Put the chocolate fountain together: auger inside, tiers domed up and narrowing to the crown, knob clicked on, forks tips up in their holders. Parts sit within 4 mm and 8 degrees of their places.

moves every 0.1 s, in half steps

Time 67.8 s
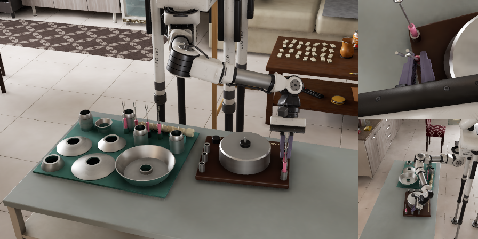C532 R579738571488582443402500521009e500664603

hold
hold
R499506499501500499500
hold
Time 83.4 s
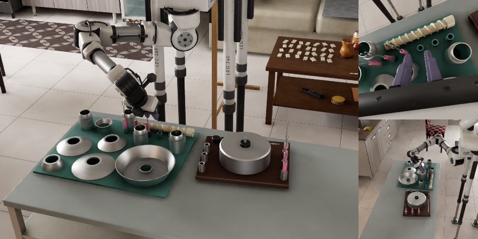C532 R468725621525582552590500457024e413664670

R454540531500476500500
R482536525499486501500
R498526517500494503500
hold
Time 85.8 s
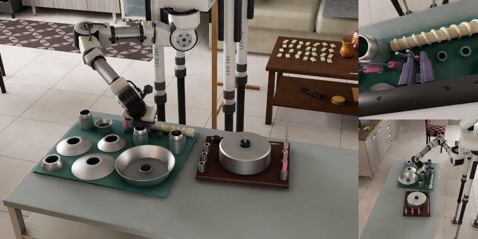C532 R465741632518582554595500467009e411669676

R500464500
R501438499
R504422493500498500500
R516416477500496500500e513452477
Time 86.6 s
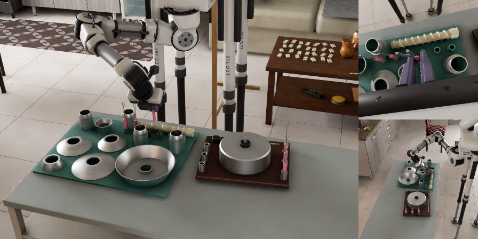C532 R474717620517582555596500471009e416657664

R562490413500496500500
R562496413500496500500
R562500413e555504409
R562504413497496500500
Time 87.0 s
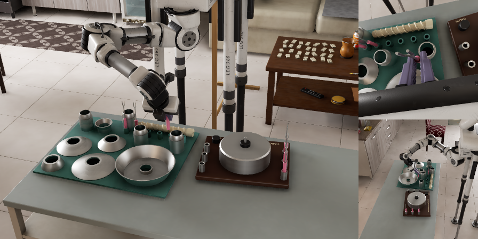C532 R486716601515581556596500473009e427658643

R562506413497496500500
R562510413500496500500
R562514413500496500500e584500422
R562516413e590494428
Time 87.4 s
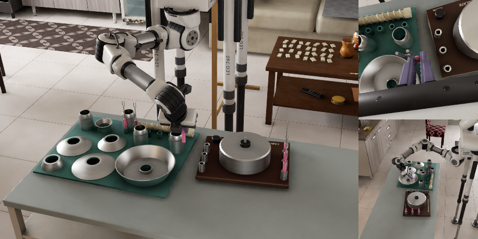C532 R499717583514581557597500476009e442661625

R558518417497496500500e590506433
R546530433e573522448
R532542451497498500500
R517542473
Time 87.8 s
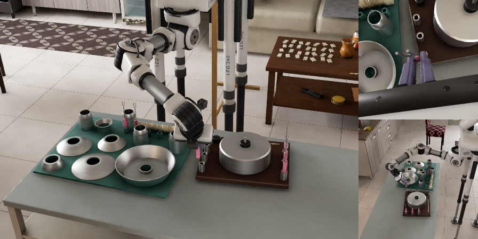C532 R510723569513582556598500479009e458664614

R505534488
R500520497
hold
hold
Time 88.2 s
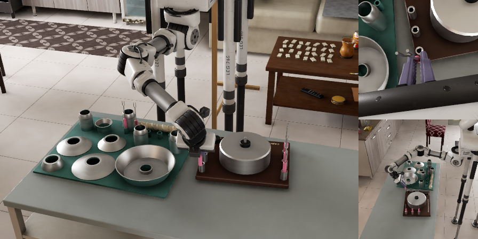C532 R510727567512582556598500479009e459667613

hold
R502500515
R504502531
R505506535
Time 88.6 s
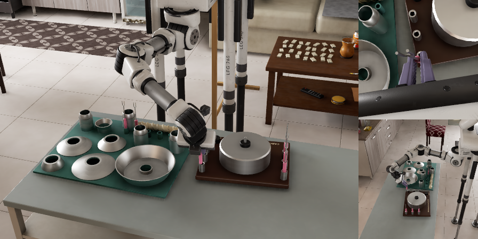C532 R511728570512582556598500479009e457666614

R505512527
R503512514
R502510504
R500508500
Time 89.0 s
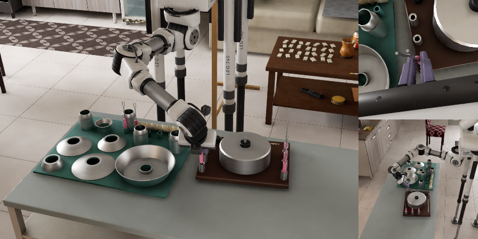C532 R512730574512582556598500479009e454667615

R500510500
R500520500
R500530500
R500536500
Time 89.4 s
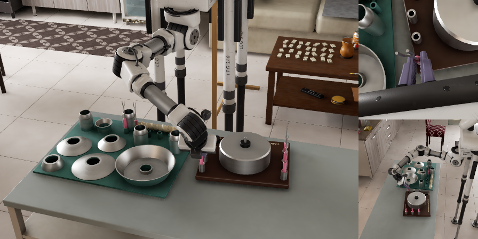C532 R512735574513582556598500479009e455669615

R500534500
R500520500
R500508500
hold
hold
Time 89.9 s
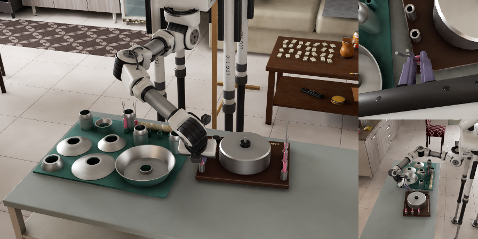C532 R512738574512582556598500479009e455671614

R500504500500498500515
hold
hold
hold
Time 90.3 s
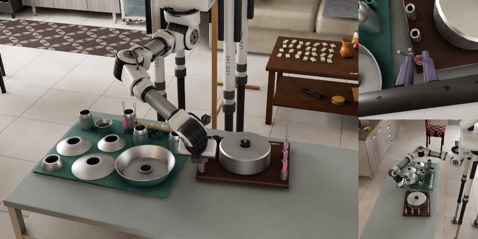C532 R512738574512582556598500479023e455671614

R500502500
hold
R498490496
R497478486
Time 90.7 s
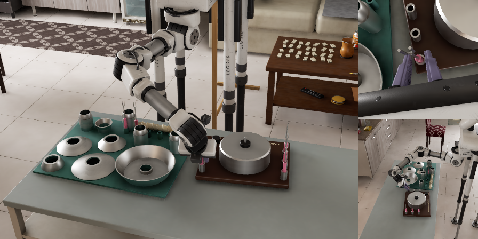C532 R511737573512582556598500479024e455671614

R496458472e521478489
R493434461e528464491
R489414465500498500500e524458495
R485404484500496500500
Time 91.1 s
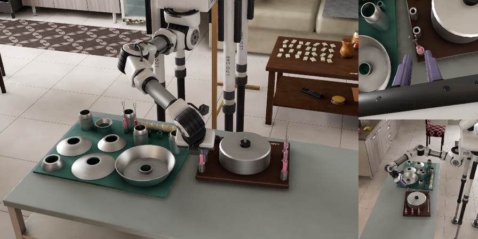C532 R510723567512582556598499480024e460665613

R473416502500496500500
R451442517501496501500
R429476529501496501500
R412504538500496500500
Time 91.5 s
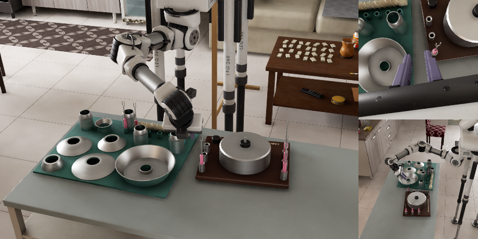C532 R501712570510582557599500483024e454658617

R405520549500496500500e425490553
R407524558500496500500
R415524568500496500500
R419524575500496500500
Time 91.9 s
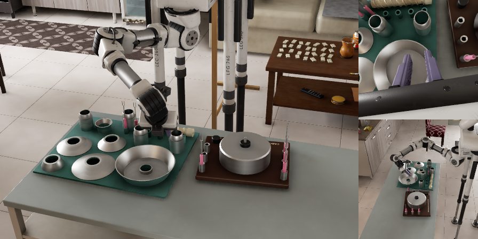C532 R480718584508582556599500486024e438657630

R426520582501496501500
R431518586501496501500e440490578
R437518591500496500500e445486585
R441518595500496500500e449488589
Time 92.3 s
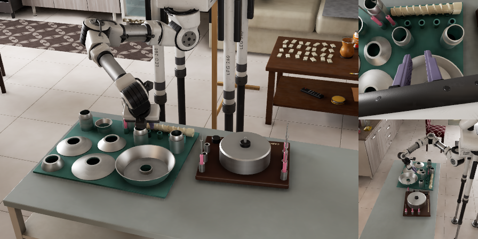C532 R465722603506582556599500489024e425655647

R444518595500496500500e456492588
R445516597503496500500e461492592
R452522592503496500500e468496587
R463532583500496500500
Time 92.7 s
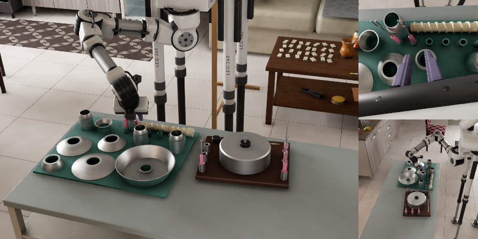C532 R455726623505582557600500492024e416654666

R478536564500496500500
R492534541
R499524518
hold
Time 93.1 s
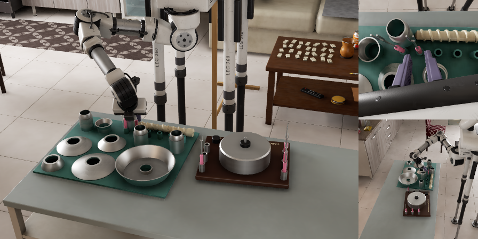C532 R453732630504582557600500493024e414656674

hold
R500500500
hold
R500504503
R500512508
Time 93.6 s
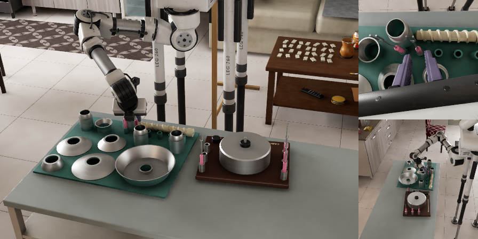C532 R453733631504582557600500493024e413657674

R502524515
R504534523
R502536524
R501528520
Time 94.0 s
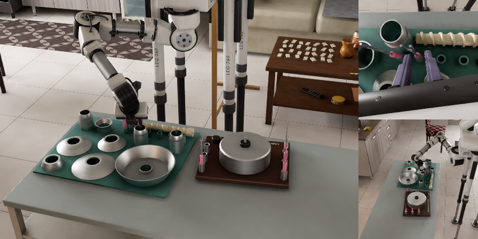C532 R454740635504582557600500493024e412660676

R500518511
hold
hold
R500500500500500500476
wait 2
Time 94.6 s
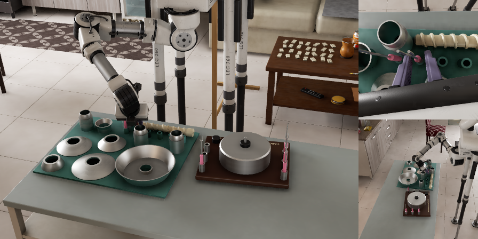C532 R454741636504582557600500493024e412661677

hold
hold
hold
hold
hold
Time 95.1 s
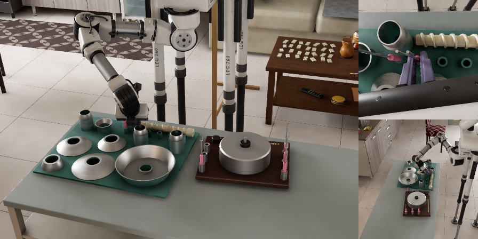C532 R454741636504582557600500493010e412661677

R499484501
R500466500500502500500
R503448500500508500500
R504438498500518500500
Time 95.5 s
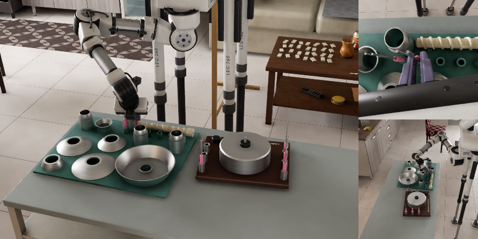C532 R454733636506582557599500489010e412657679

R511436494500528500500e508460518
R518440489500534500500
R529446481501536499500
R536454473501538499500
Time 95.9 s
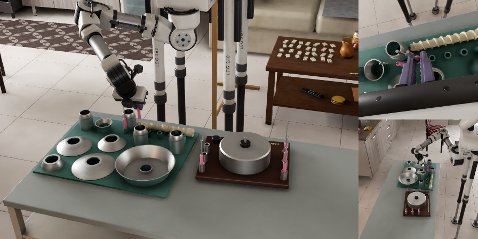C532 R459721633520582554594500466010e414650683

R544468465501538499500
R548478460500538500500
R550486459500538500500e508488480
R551490457500538500500e501508482
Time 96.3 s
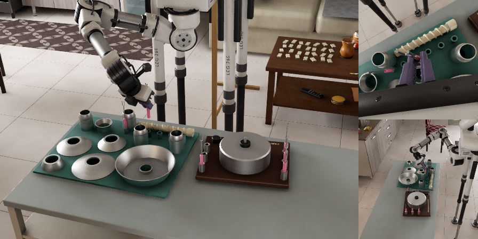C532 R468717625533582546581500441010e415648679

R552494456500538500500e494528483
R552496456500538500500
R552498456500538497500
R552498456499538499500
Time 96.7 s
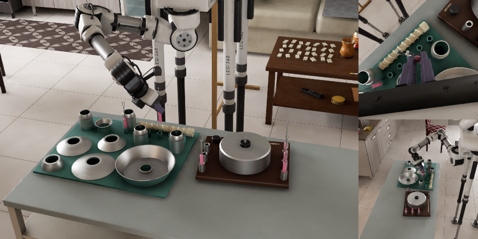C532 R479716615545582536562500421010e415651675

R552500456500538500500
R551502454500538500500
R549504456500538500500e508488483
R549506456499538499500e509486481
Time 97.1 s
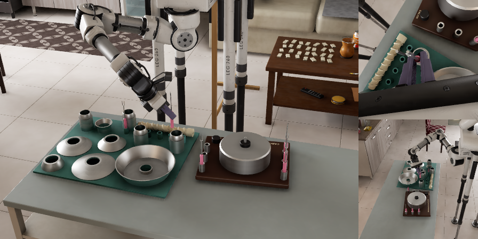C532 R490716605553582522538501408010e416650670

R549506456499538499500
R548508454500538500500e506502479
R548510454500538500500e503516476
R548510454500538500500
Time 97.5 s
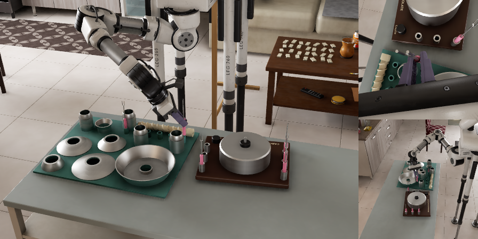C532 R499718597557582509515501401010e418650666

R547514456499538499500
R544518459499536501500e512490476
R533528468499534501500e506506479
R520534478500528500500
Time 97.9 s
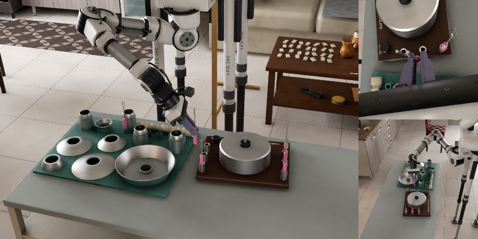C532 R508722589557582494489500401010e420649660

R509532487499520499500
R503526494500510500500
R500516500500504500500
hold
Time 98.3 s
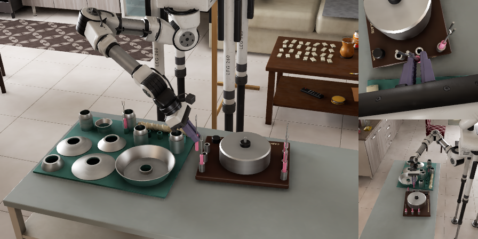C532 R509728587556582488479500402010e420650658

hold
hold
R514500497
R530502495
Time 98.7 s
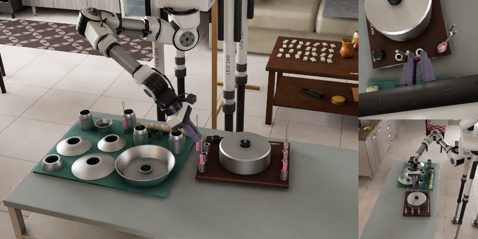C532 R511728587557582488479500402010e421649658

R532506495
R525510496
R513510498
R504508498
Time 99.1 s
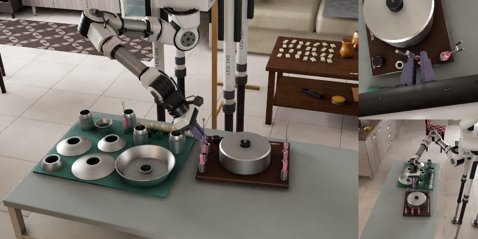C532 R515729586556582488479500402010e423649653

R500508500
R500510500
R500520500
R500532500
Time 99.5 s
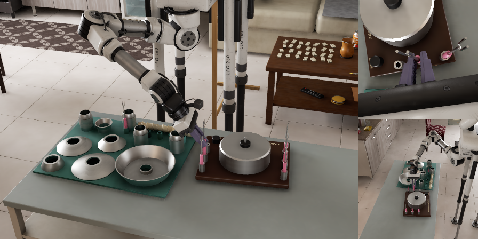C532 R515733586556582488479500402010e423650652

R500536500
R500532500
R500520500
hold
